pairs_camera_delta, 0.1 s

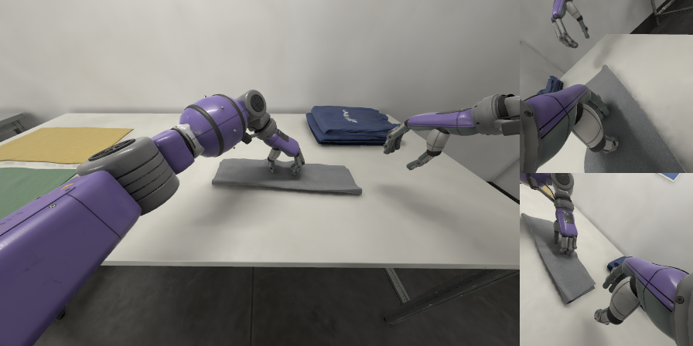R 341 -40 419, -6 67 74, -42 -69 60, 44, tips 15 17 124, 21 76 125, 4 76 126, -13 76 122. L 76 -7 550, 1 72 70, -100 -5 7, 46, tips 15 -16 124, 21 -77 125, 4 -77 125, -12 -78 121. Base. Head 0 40. Camera 1169, 0 -76 -64

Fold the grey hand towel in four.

R: position x=+0 y=+0 z=+1 grip=+1 thumb thumb_x=+0 thumb_y=+0 thumb_z=+0 index index_x=+0 index_y=+0 index_z=+0 middle middle_x=+0 middle_y=+0 middle_z=+0 ring ring_x=+0 ring_y=+0 ring_z=+0 | L: position x=+0 y=+1 z=+1 rotation rx=+0.0 ry=+0.0 rz=+0.1 grip=-3 thumb thumb_x=+0 thumb_y=-3 thumb_z=+0 index index_x=+0 index_y=+2 index_z=+0 middle middle_x=+0 middle_y=+1 middle_z=+0 ring ring_x=+0 ring_y=+4 ring_z=+0 | base forward=+0 left=+0 turn_left=+0.0
